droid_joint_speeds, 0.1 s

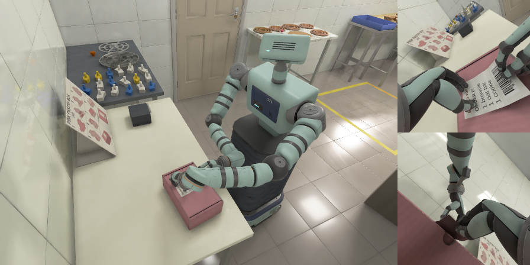R joints 59 -2 -65 77 -28 -100 120, 563 124 110, 90 -3 -44, 43 -5 90, 0, tips 12 33 104, 17 42 105, 3 43 105. L joints 84 38 -56 48 131 -84 -25, 651 123 96, -10 -4 -99, -32 95 0, 29, tips 12 -18 104, 18 -61 105, 3 -60 104. Torso joints 191. Base. Camera 895 595 871, -41 -62 -67, -85 52 5

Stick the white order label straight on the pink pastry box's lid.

[0.05, 0.03, 0.12, 0.16, 0.44, -0.03, -0.22, 1.00, -0.005, -0.030, 0.010, 0.001, 0.018, 0.007, 0.000, 0.015, 0.005, -0.01, -0.01, 0.00, -0.01, 0.00, 0.01, -0.01, 0.63, 0.000, 0.000, 0.000, 0.000, 0.000, 0.000, 0.000, 0.000, 0.000, 0.003, 0.000, 0.000, 0.00]
